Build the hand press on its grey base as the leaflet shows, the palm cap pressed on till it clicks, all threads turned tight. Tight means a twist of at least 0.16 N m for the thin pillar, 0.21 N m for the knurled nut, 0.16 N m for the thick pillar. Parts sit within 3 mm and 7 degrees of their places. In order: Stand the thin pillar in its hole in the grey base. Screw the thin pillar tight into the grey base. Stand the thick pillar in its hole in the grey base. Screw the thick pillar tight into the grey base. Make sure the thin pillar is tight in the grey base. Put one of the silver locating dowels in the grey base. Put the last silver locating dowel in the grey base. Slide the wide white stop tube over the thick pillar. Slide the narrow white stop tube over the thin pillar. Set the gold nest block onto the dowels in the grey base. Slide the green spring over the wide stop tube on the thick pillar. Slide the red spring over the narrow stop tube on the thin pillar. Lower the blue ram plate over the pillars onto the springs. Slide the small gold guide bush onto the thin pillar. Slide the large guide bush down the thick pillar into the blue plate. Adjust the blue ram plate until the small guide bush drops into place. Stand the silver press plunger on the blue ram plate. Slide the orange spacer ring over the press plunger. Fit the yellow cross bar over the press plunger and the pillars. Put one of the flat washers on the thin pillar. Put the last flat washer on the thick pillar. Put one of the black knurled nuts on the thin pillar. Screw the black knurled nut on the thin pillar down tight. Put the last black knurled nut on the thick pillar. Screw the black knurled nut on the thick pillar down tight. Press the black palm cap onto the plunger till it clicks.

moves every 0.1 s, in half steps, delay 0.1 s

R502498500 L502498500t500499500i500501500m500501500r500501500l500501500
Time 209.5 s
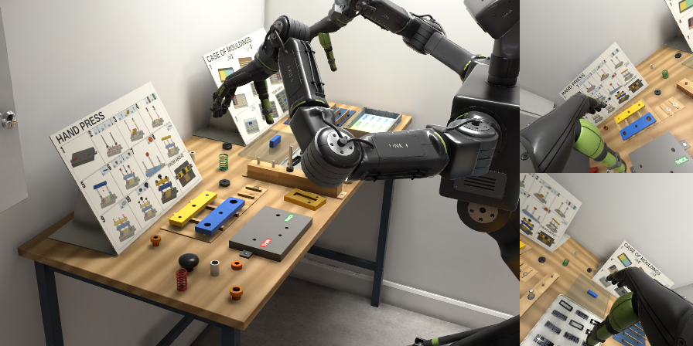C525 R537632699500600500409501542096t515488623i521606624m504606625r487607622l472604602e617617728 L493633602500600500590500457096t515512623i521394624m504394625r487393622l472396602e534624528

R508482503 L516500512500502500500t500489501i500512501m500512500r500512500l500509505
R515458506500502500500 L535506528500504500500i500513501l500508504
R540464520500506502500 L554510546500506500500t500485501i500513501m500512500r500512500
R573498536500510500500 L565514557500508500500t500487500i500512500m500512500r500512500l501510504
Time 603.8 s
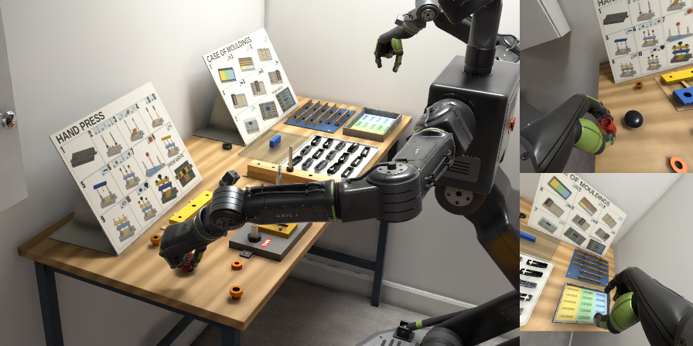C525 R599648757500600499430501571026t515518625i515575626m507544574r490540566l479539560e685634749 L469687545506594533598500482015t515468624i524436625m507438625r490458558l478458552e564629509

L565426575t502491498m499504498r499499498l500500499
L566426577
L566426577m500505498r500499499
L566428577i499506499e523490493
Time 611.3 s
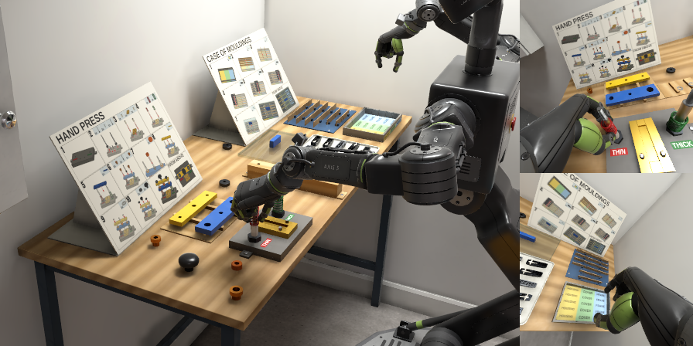C525 R599648757500600499430500571026t515518625i515575626m507544574r490540566l479539560e685634749 L500686582505595532598502481015t515468624i523437625m507439625r490457556l478458551e572622507

L496502502
L499502503
hold
L502502499
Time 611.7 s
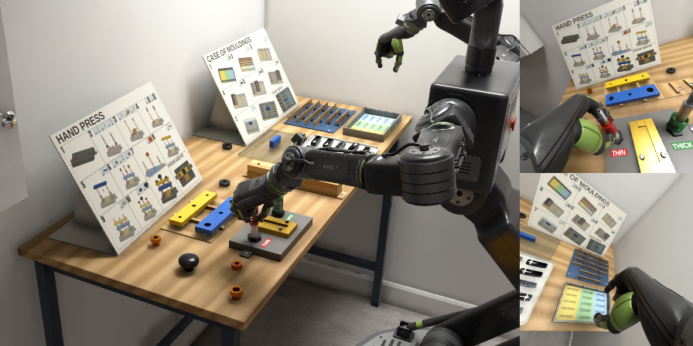C525 R599648757500600499430500571026t515518625i515575626m507544574r490540566l479539560e685634749 L500686582505595532598502481015t515468624i523437625m507439625r490457556l478458551e572622507

hold
L501504497
L499504498
L498500501
hold
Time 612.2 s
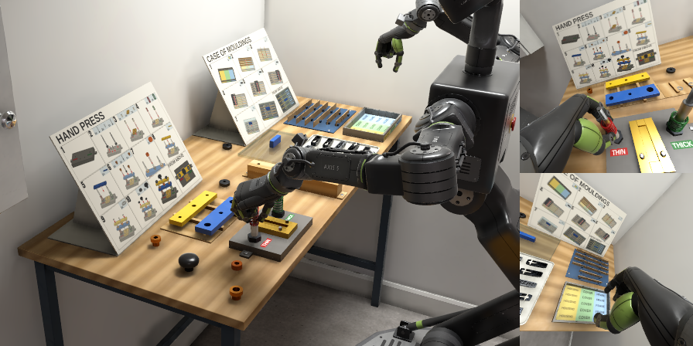C525 R599648757500600499430500571026t515518625i515575626m507544574r490540566l479539560e685634749 L500686582504595532598502481015t515468624i523437625m507439625r490457556l478458551e572622507

hold
L500500500
hold
hold
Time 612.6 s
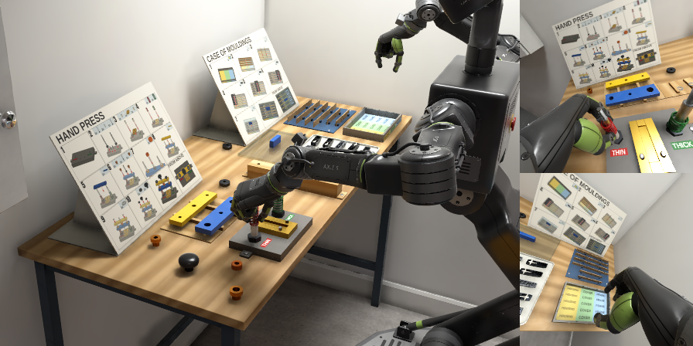C525 R599648757500600499430500571026t515518625i515575626m507544574r490540566l479539560e685634749 L500686582505595532598502481015t515468624i523437625m507439625r490457556l478458551e572622507

hold
L498498501
L498496501
L501496502498500501500
L502498504494500501500
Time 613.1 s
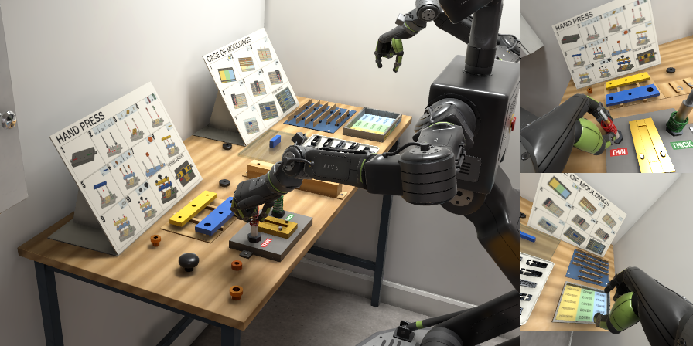C525 R599648757500600499430500571026t515518625i515575626m507544574r490540566l479539560e685634749 L500686582505595532598501481015t515468624i523437625m507439625r490457556l478458551e572622507

L502500504494500501500
L500502500
L499502498
L497500499
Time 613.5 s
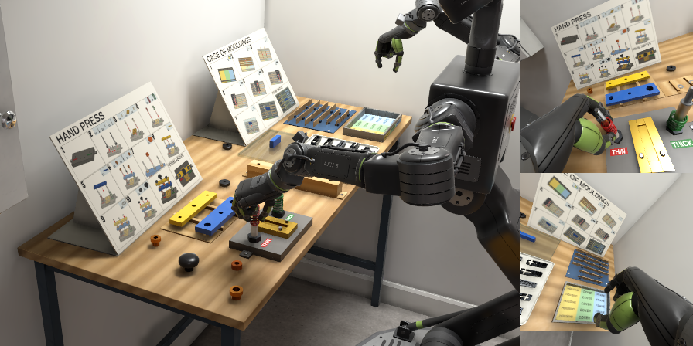C525 R599648757500600499430500571026t515518625i515575626m507544574r490540566l479539560e685634749 L501686582504596529598502481015t515468624i523437625m507439625r490457556l478458551e572622507

L497500504
L500500504
hold
L504500498
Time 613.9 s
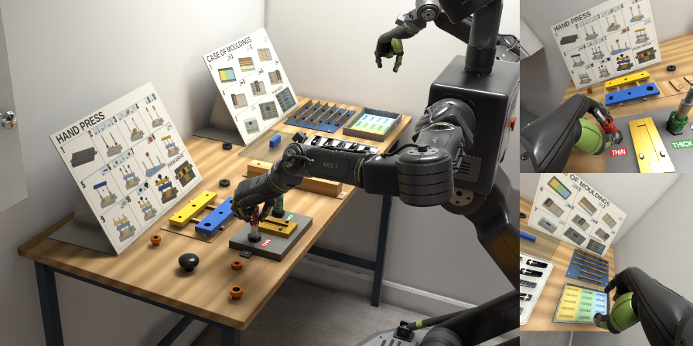C525 R599648757500600499430500571026t515518625i515575626m507544574r490540566l479539560e685634749 L501686582504596529598501481015t515468624i523437625m507439625r490457556l478458551e571623507

hold
L501500497
L497500499
L496500500
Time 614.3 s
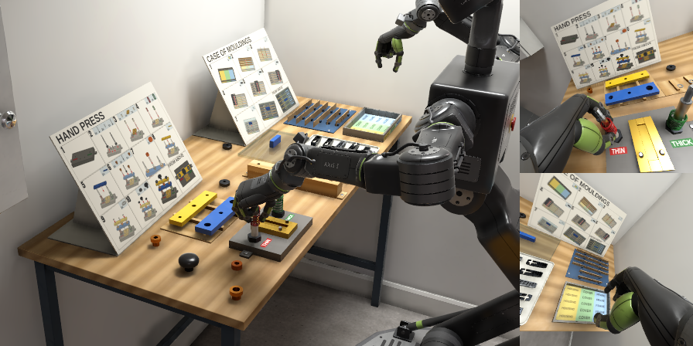C525 R599648757500600499430500571026t515518625i515575626m507544574r490540566l479539560e685634749 L501686582504596529598502481015t515468624i523437625m507439625r490457556l478458551e572622507

L496500502
hold
L501498502
hold
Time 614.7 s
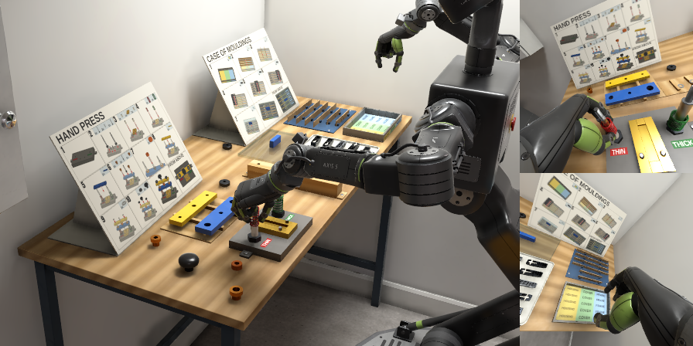C525 R599648757500600499430500571026t515518625i515575626m507544574r490540566l479539560e685634749 L501686582504596529598501481015t515468624i523437625m507439625r490457556l478458551e571622507

L503500501
L502500499
L499502498
L496502497
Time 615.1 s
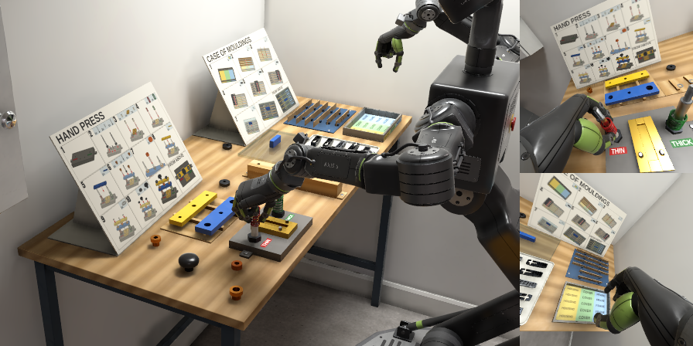C525 R599648757500600499430500571026t515518625i515575626m507544574r490540566l479539560e685634749 L501686582504596529598502481015t515468624i523437625m507439625r490457556l478458551e572622507

L497500499
L496498502
L497498504
L500498504
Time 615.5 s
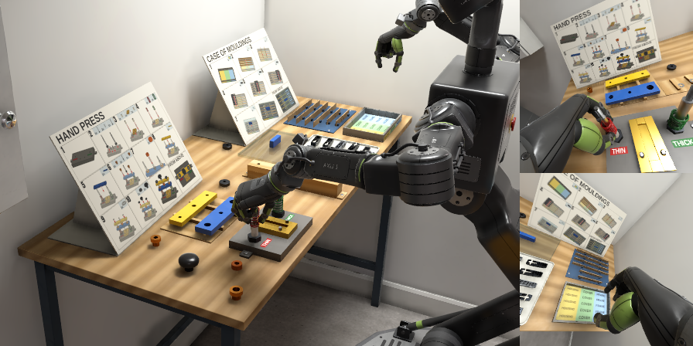C525 R599648757500600499430500571026t515518625i515575626m507544574r490540566l479539560e685634749 L501687582504596529598501481015t515468624i523437625m507439625r490457556l478458551e571623507

L501502502t501492498m499504498
L500508500
L500512500
L500510500
